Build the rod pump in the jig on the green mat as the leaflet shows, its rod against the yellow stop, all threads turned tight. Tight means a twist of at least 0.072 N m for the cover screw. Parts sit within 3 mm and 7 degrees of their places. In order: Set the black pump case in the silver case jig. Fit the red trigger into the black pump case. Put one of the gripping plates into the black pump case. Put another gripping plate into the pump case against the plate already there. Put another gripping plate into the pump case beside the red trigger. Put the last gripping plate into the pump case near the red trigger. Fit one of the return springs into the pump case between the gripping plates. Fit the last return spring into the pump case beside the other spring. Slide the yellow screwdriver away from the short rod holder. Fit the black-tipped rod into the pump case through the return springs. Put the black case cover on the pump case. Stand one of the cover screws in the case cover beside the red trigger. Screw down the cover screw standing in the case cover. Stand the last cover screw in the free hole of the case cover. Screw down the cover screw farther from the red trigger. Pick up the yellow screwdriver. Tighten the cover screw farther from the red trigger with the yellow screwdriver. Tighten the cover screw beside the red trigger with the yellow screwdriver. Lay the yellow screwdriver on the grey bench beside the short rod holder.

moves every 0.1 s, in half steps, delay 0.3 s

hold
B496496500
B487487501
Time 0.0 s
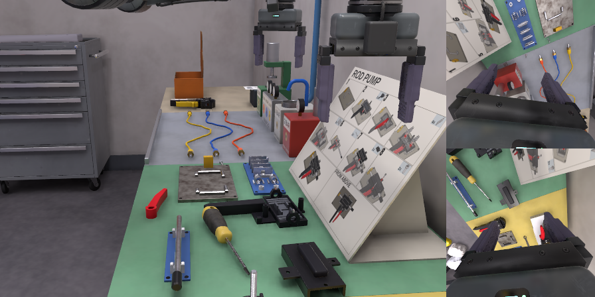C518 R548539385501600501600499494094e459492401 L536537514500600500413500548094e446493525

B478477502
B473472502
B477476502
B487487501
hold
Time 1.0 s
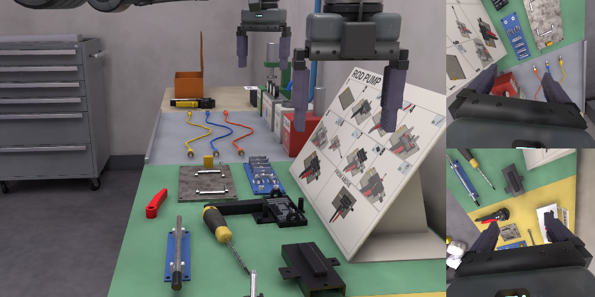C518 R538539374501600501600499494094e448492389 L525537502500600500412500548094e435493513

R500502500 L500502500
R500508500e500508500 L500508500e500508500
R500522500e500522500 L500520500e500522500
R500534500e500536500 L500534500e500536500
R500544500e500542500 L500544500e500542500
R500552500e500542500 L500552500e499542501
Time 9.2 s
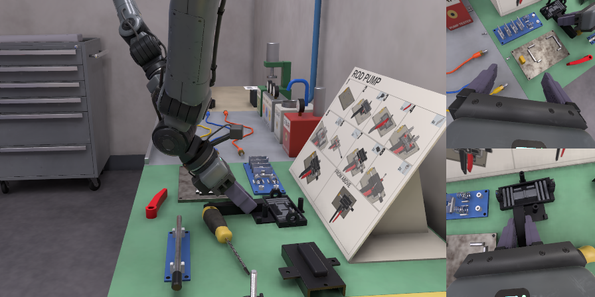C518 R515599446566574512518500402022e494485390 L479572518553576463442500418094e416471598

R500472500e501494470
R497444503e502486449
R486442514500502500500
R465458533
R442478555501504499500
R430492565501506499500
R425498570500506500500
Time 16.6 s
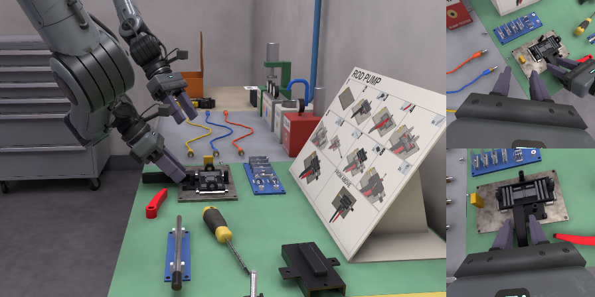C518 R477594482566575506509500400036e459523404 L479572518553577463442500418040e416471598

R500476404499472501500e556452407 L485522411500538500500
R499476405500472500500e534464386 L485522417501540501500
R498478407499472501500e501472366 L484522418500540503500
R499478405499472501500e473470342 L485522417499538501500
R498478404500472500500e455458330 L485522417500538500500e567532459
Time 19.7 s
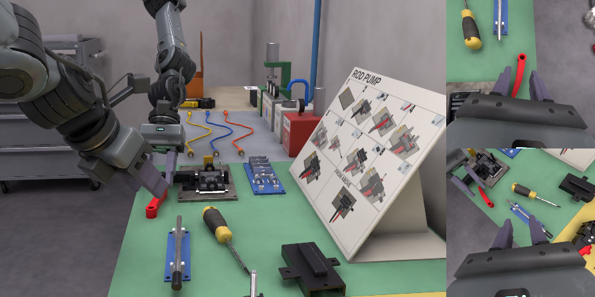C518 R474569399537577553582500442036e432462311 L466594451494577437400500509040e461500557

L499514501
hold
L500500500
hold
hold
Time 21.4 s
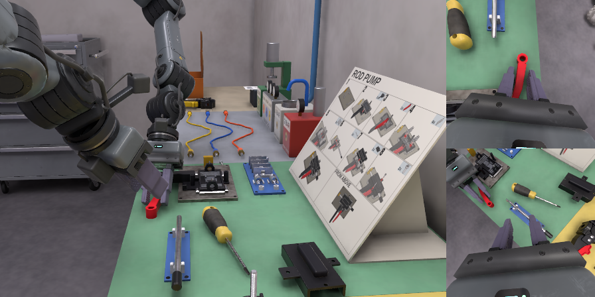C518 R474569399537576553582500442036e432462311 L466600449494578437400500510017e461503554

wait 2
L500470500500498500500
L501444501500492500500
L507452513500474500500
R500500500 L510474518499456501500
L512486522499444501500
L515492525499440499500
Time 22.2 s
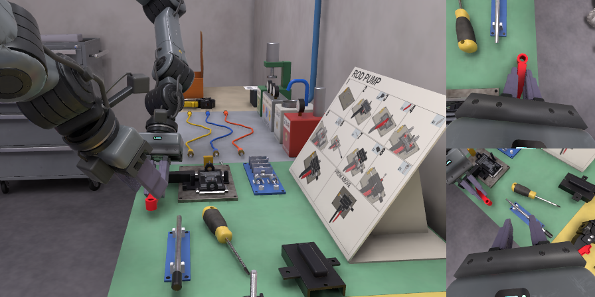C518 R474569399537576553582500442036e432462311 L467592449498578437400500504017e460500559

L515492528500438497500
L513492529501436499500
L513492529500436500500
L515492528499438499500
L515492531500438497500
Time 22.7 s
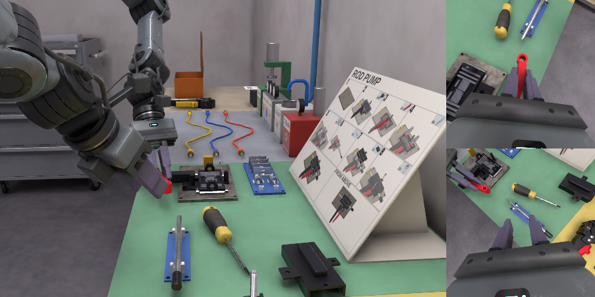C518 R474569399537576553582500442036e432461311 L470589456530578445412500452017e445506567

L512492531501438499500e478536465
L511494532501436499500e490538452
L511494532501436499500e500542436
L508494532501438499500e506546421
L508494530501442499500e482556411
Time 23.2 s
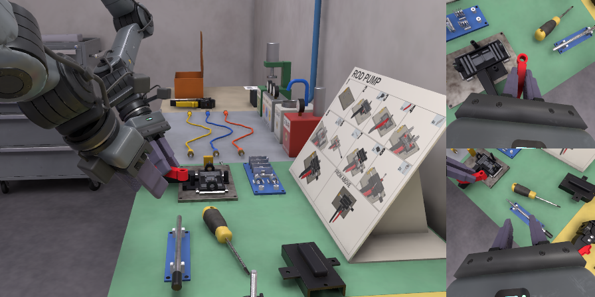C518 R474569399537577553582500442036e432461311 L474586465556578471455500411017e437515561

L505508521501456499500e453552428
L500522514503472500500e445538453
L502518510501484499500e458522474
L503510506e474510489
L501504501500498500500e482506496
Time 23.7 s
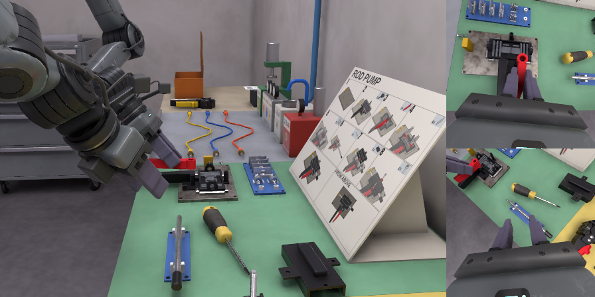C518 R474569399537577553582500442036e432461311 L476587472563578502503500400017e429527544

Le484504496
hold
hold
hold
L501504501500506500500
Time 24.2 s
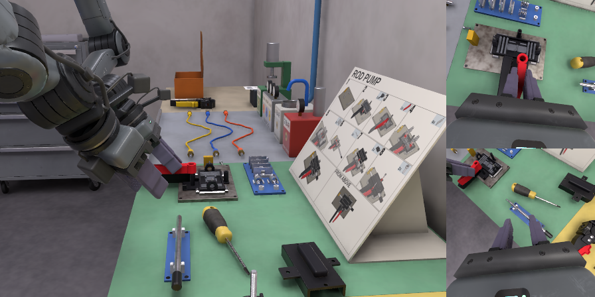C518 R474569399537576553582500442036e432461311 L476589473563578505508500400017e424529543

L500508500500508500500
L500510503500506500500
L500510500
L501508499
L499504499
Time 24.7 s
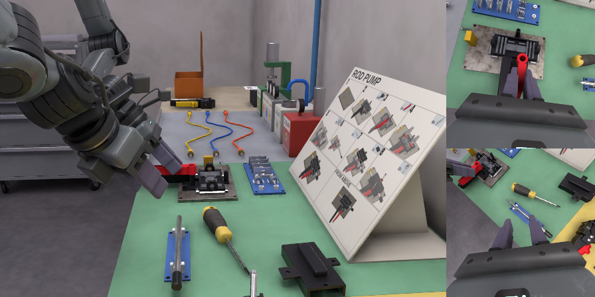C518 R474569399537576553582500442036e432461311 L476590473563578503505500400017e424528545

hold
hold
L500512500
L500526500
L500526500
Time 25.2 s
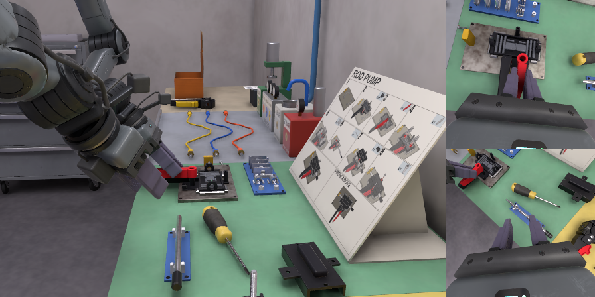C518 R474569399537576553582500442036e432461311 L476591473563578503504500400017e423528546

L500518500
L500508500
hold
hold
L500500500500500500510
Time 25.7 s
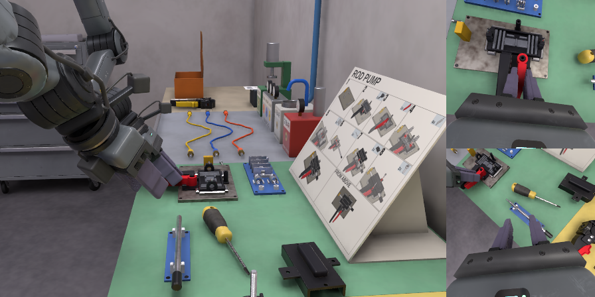C518 R474569399537576553582500442036e432461311 L476596473563578503504500400017e422528546

L500500500500500500506
hold
hold
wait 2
L500486500
L501462501500502500500
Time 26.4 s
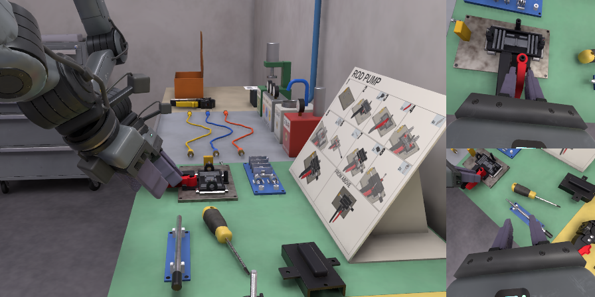C518 R474569399537576553582500442036e432461311 L476596473563578502504500400023e422528546

L517450505500512500500
L538454512500530500500
L553464517501542499500
L553478520501542499500
L548486516500542500500
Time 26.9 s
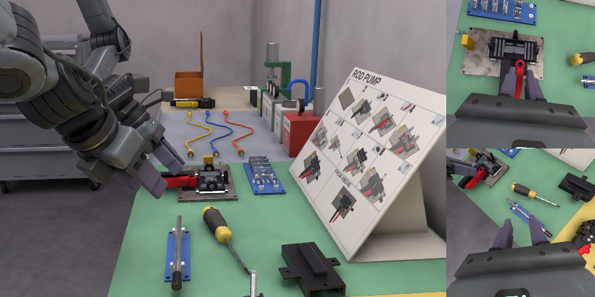C518 R474569398537577553582500442036e432461311 L480587474563578495493500400023e425524554

L550492514497546500500
L556496520497552500500
L560498524499556501500
L563500527500558503500
L564502528499560501500
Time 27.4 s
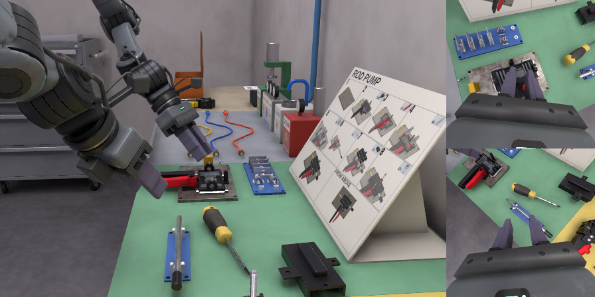C518 R474569399537576553582500442036e432461311 L495583479557577470452501412023e428510573

L564500528499560501500
L563502527499560501500
L563506527499558501500
L559512528499556501500
L553518526500552500500
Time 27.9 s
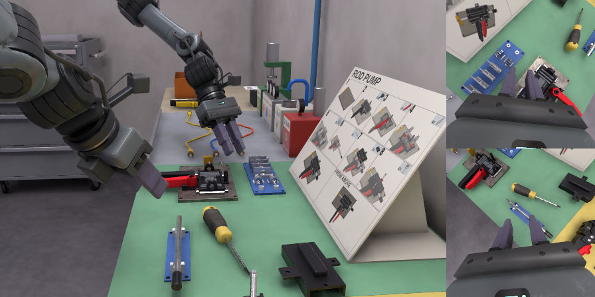C518 R474569399537576553582500442036e432461311 L513583486532577444412501452023e443499575

L543516519500540500500
L526508511500522500500
L509504505501510501500
hold
L500502500
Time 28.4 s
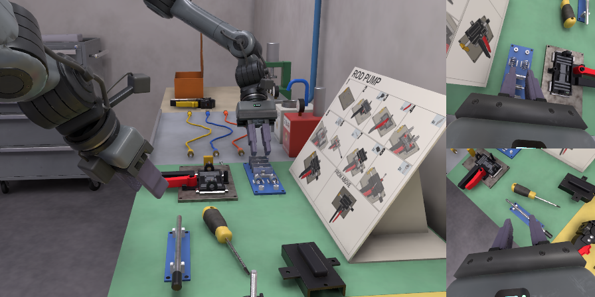C518 R474569399537576553582500442036e432461311 L526587491507576436400501490023e462494563

hold
hold
hold
L500500500500500500538
hold
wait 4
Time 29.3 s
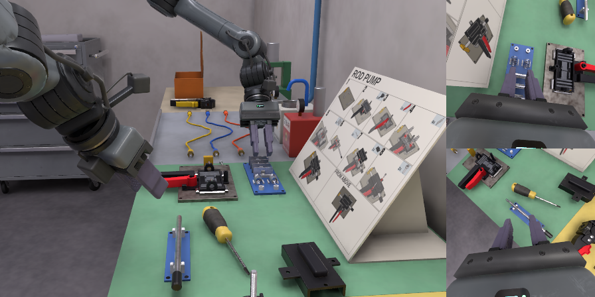C518 R474569399537576553582500442036e432461311 L526587492505577436400500492023e463494562

hold
hold
L501510493
L504528479500498500500
L503540470
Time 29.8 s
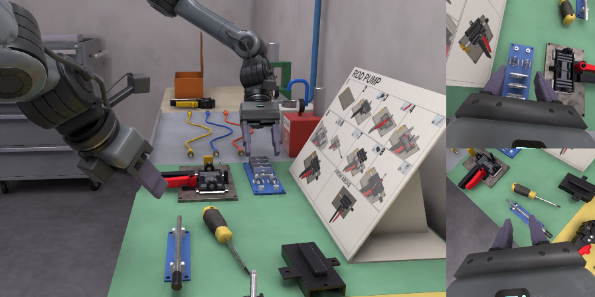C518 R474569399537576553582500442036e432461311 L526587492505577436400500492061e463494562

L502538480
L500526494
L501512501
hold
hold
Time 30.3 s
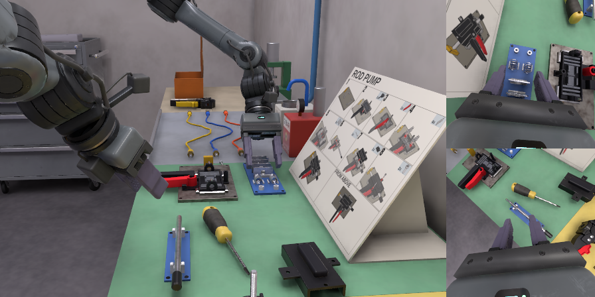C518 R474569398537577553582500442036e432461311 L526595487505577436400500491061e465498555

hold
L500500500500498500460
L500500500500498500460
L499500501500500500460
hold
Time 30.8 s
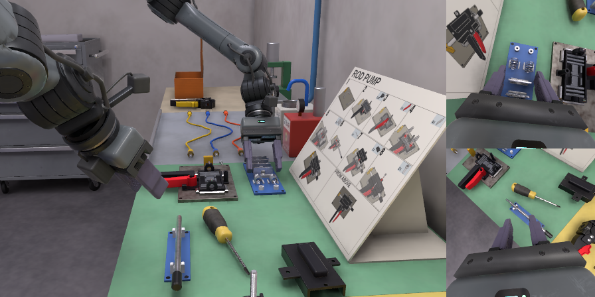C518 R474569399537576553582500442036e432461311 L526596487506577436400500491061e465498554

L500500500500500500460
L500500500500500500490
L500500500500500500490
L500500500500500500490
hold
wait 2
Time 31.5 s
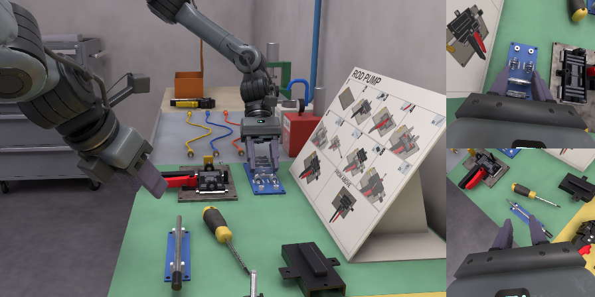C518 R474569399537576553582500442036e432461311 L526596487506577436400500491046e465498555

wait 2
L496474499
L484450499
L458454498
L426474496
L405486492499502501500
L402488493
L408490495
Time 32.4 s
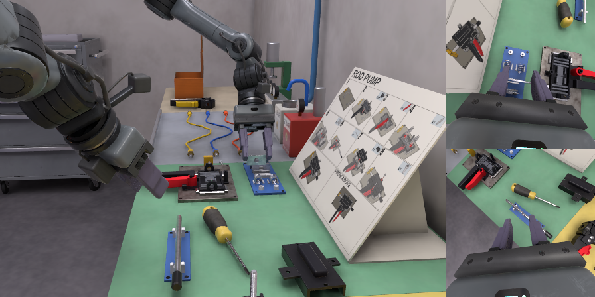C518 R474569399537576553582500442036e432461311 L517587487506577436400500490046e458496566

L416496495499502499500
L446518496
L477534498
L496528499
L500514500
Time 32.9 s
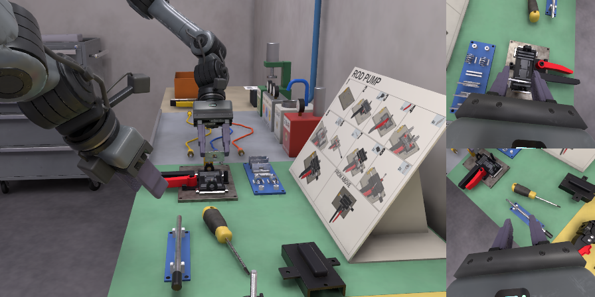C518 R474569399537576553582500442036e432461311 L494587486506577436400501492046e445496577

L499506501
hold
hold
hold
hold
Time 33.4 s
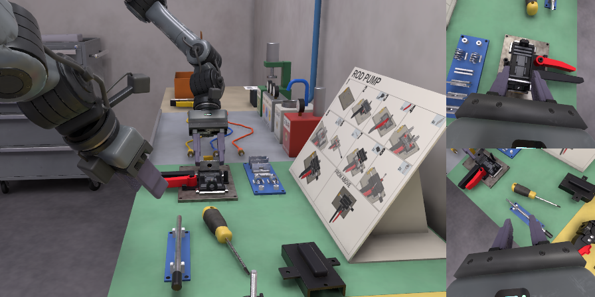C518 R474569399537576553582500442036e432461311 L493591486506576436400501492046e444498575

L500502503500500511500
L500502503501498520500
L503504500499498516500
L501508499499500510500
L501508501
L506504500
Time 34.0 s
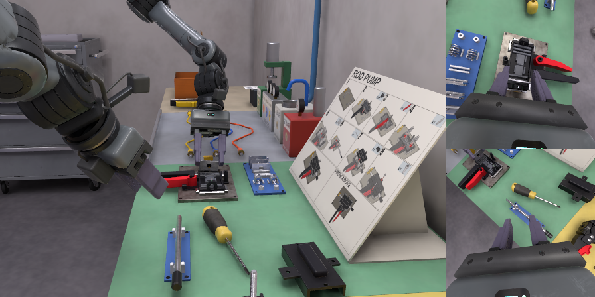C518 R474569399537576553582500442036e432461311 L494592486499576436401491491046e447498573

L503504500501500493500
L497506500501500484500
L494508500501500484500
L497508500501500487500
L497504500
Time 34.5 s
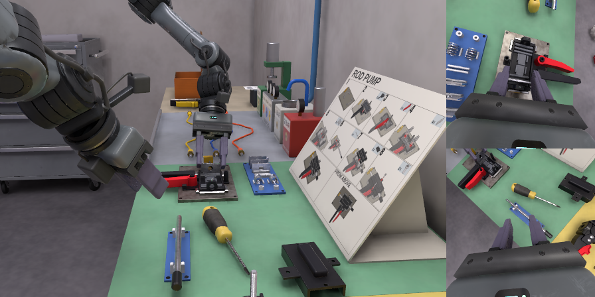C518 R474569399537576553582500442036e432461311 L494593486501577436401494491046e447499573

hold
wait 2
L500500500500500500510
L500500500500500500506
hold
hold
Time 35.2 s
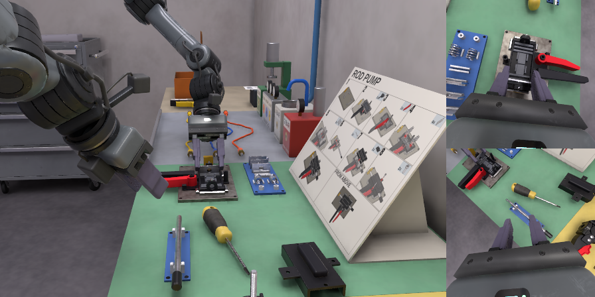C518 R474569399537576553582500442036e432461311 L493594486506577436400500491046e445499574

hold
hold
L503488500
L507468501
L521462509
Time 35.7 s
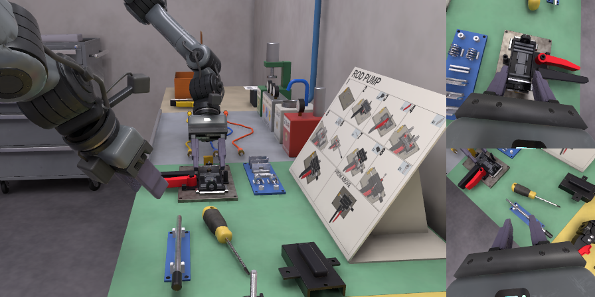C518 R474569399537576553582500442036e432461311 L493594486506577436400500491052e445499574

L544476520
L563490527
L570496528
L570498528
L569498529500502500500
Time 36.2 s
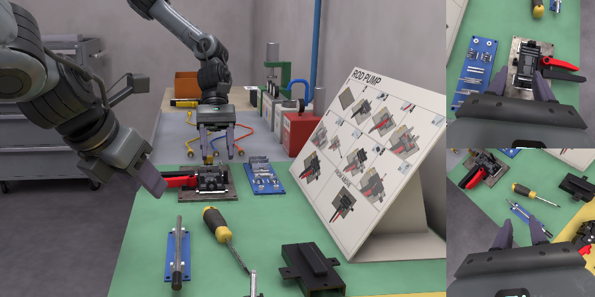C518 R474569399537576553582500442036e432461311 L502588490506577436400500491052e448495575

L567498528
L566498527
L550498520
L526500511
L509502505
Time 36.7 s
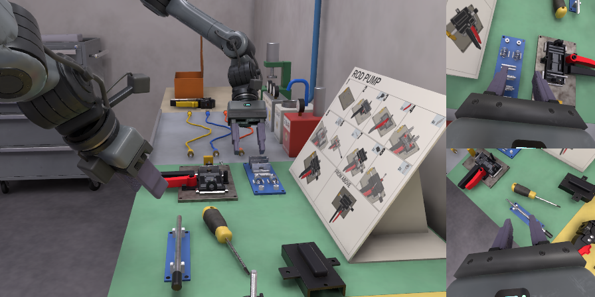C518 R474569399537576553582500442036e432461311 L521587497505576436400500492052e459493567

hold
hold
hold
L504520484500500500508
L505538472
L504542473
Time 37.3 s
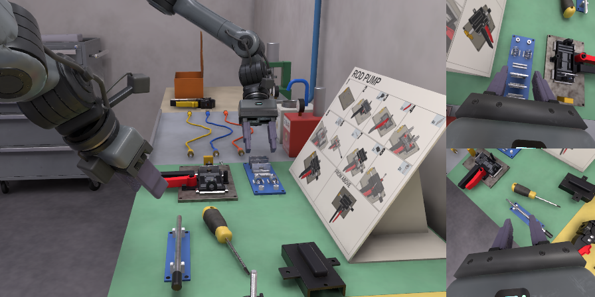C518 R474569399537576553582500442036e432461311 L525587499505577436400500492052e462493565

L501534490
L499518501
hold
hold
hold
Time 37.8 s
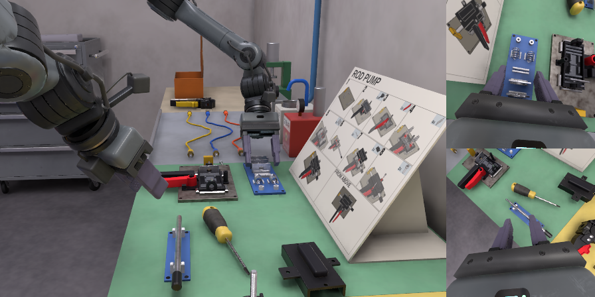C518 R474569399537577553582500442036e432461311 L526596494505577436400500492060e464497557

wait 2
L500500500500498500460
L501500499500498500460
L500500500500500500460
hold
L501500501500500500460
